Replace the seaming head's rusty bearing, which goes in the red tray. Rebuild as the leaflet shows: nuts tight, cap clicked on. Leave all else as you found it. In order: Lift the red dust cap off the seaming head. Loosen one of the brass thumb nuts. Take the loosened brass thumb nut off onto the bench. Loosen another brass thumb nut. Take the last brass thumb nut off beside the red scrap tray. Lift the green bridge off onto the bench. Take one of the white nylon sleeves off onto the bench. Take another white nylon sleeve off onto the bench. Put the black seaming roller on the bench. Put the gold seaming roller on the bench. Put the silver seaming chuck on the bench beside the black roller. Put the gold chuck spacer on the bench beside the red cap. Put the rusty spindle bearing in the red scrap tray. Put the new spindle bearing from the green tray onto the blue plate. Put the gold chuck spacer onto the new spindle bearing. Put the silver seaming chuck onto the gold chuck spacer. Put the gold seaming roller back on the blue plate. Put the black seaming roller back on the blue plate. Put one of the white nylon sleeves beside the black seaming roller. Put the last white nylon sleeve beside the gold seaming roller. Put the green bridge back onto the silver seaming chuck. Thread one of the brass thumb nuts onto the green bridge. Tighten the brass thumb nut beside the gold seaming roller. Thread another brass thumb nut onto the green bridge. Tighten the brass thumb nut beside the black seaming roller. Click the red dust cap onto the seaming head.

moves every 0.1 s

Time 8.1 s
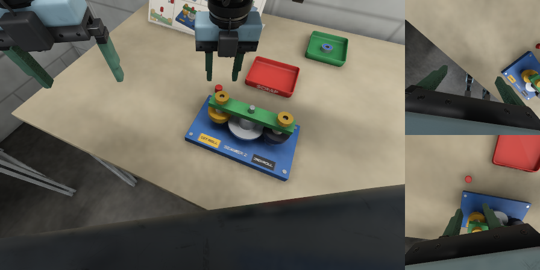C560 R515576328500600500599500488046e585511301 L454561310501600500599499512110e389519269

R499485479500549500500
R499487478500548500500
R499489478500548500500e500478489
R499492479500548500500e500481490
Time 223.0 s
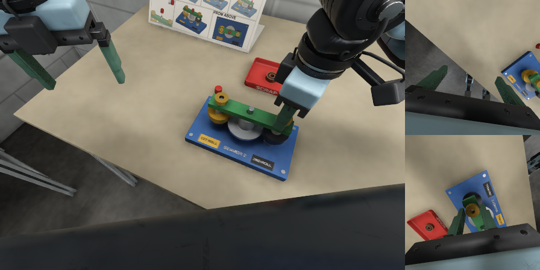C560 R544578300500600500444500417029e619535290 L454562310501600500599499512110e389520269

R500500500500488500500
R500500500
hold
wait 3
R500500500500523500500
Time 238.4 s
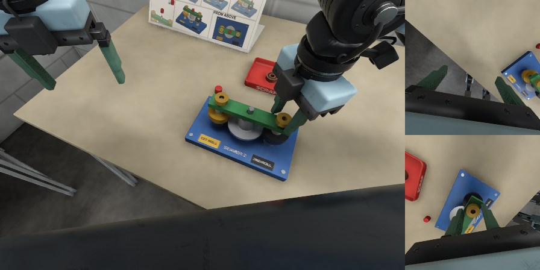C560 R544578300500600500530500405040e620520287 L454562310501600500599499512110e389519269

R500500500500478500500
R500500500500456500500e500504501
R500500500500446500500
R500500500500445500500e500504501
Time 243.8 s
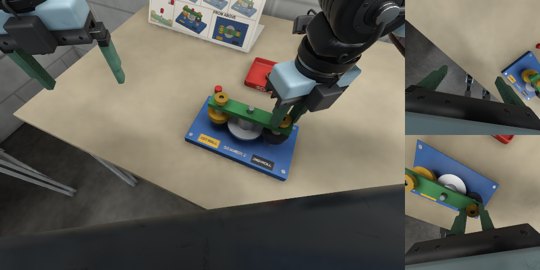C560 R544578300500600499599501516028e620525288 L454562310501600500599499512110e388519269

R499500502502551499500
R499500502501548499500
R499500502501530500500e498496500
R499500501500512500500
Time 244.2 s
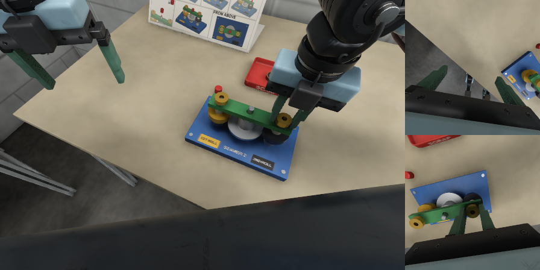C560 R544579300500600500590500456029e620523288 L454562310501600500599499512110e389519269

hold
hold
R499500501501516500500
R499500501501531500500
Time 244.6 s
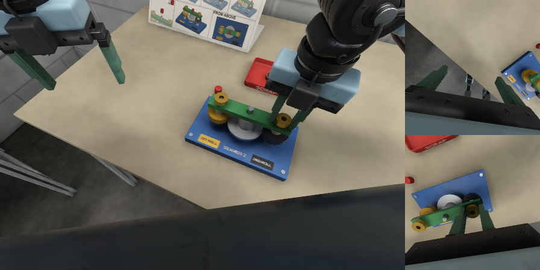C560 R544579300500600500584500446029e620523288 L454562310501600500599499512110e388519269

R499500500500536500500e499495499
R499500500500534500500
R499500501500522500500
R499500501500509500500
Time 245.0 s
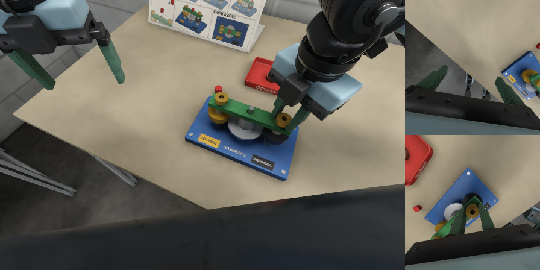C560 R544578300500600500553500415029e620521287 L454562310501600500599499512110e389519269

hold
hold
R499500501501500500515
hold
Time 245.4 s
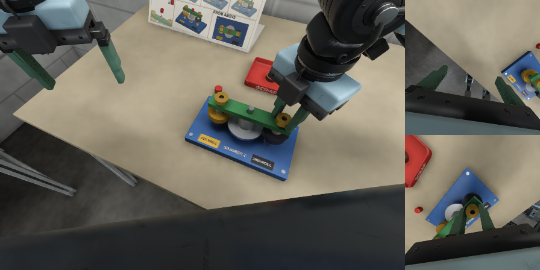C560 R544578300500600500552500414034e620521287 L454562310501600500599499512110e389519269

hold
hold
R500498500
R500490500
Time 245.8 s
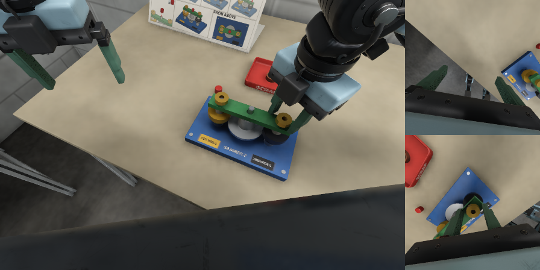C560 R544578300500600501552500414044e619521287 L454562310501600500599499512110e389519269

R499483501500498500494
R495482508500489500500
R490487517499478500500
R484498525499466500500e481500514
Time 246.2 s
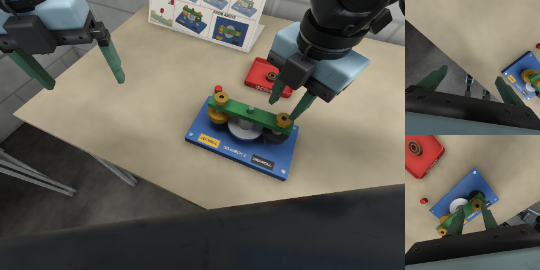C560 R542571304500600500565500424038e617519289 L454562310501600500599499512110e389519269

R480509531500456500500e477504517
R479517534500453500500
R479520534500453500500
R479522534500452500500
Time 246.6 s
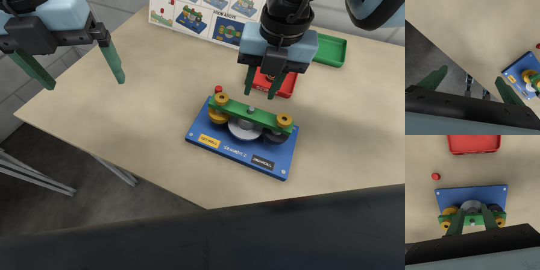C560 R533577318500600500598500482038e606523297 L454562310501600500599499512110e389519269

R478524535500451500500
R478525535500452501500e472516515
R479525534500453501500e472513512
R479526533501453500500
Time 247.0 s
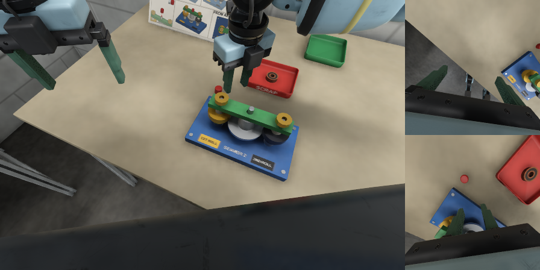C560 R524588333500600499585500553038e594530303 L454562310501600500599499512110e389519269

R480525531501456500500
R484520525500465501500
R489514518500475501500
R494507510501486500500
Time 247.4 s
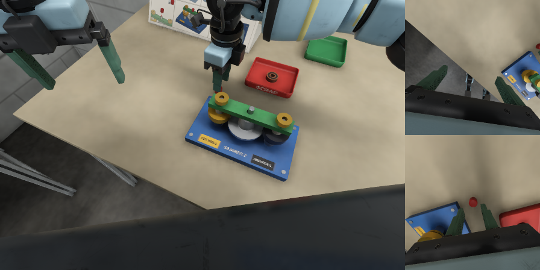C560 R517596344500600499546501589038e583536306 L454562310501600500599499512110e389519269

hold
hold
hold
R500508500
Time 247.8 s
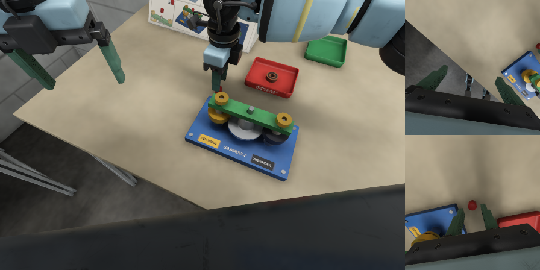C560 R516597345500600500543500591038e582537307 L454562310501600500599499512110e389519269

R500516501
R501516500
R500511500
R500506500
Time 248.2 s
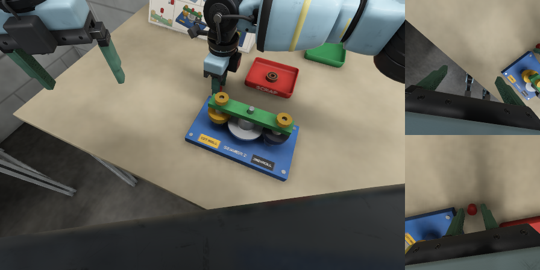C560 R516603345500600500543500590038e582540307 L454562310501600500599499512110e389519269

R500502500
hold
R500500500500500501472
hold
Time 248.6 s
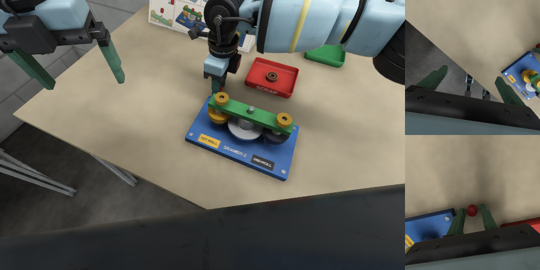C560 R516603345500600500543500590028e582540307 L454562310501600500599499512110e389519269

R500501500500500500500
hold
hold
hold
R500495500
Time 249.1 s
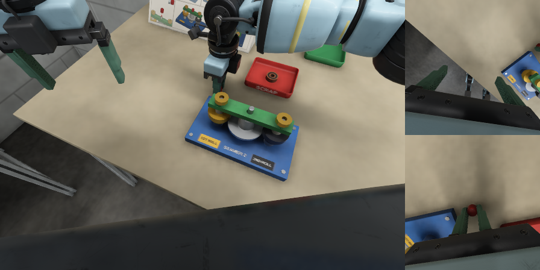C560 R516603345500600500543500590021e582540307 L454562310501600500599499512110e389519269

R501488498
R504475489
R508465478
R511462469
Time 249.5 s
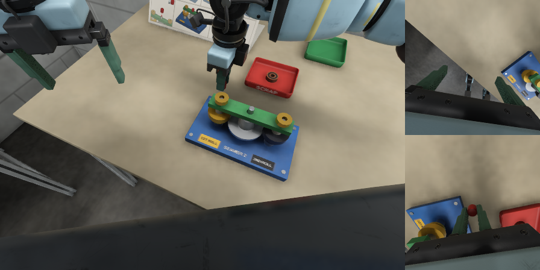C560 R519591338500600501543499590021e587535306 L454562310501600500599499512110e389519269

R513464462e524477492
R515466459
R515469458
R515471457
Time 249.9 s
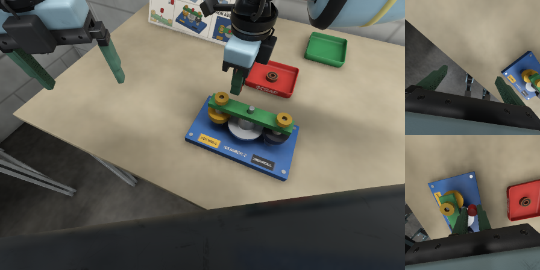C560 R525577321500600501543499590021e598526301 L454562310501600500599499512110e389519269

R514473458
R512479466
R509485476
R505492487
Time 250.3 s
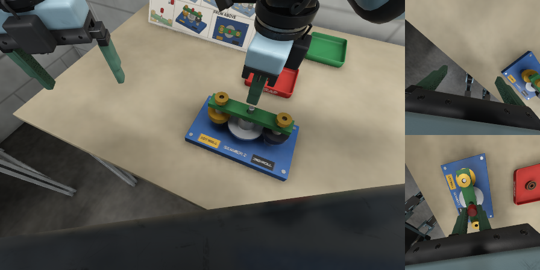C560 R529569307500600501543499590021e605522297 L454562310501600500599499512110e389519269

hold
hold
hold
R499506500
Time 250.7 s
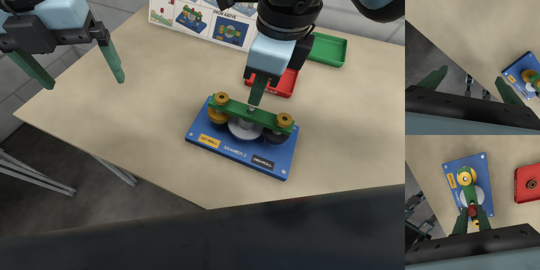C560 R529569307500600501543500590021e605521297 L454562310501600500599499512110e389519269

R499512500e500503501
R500512500e502502500
R500510500
R500509499
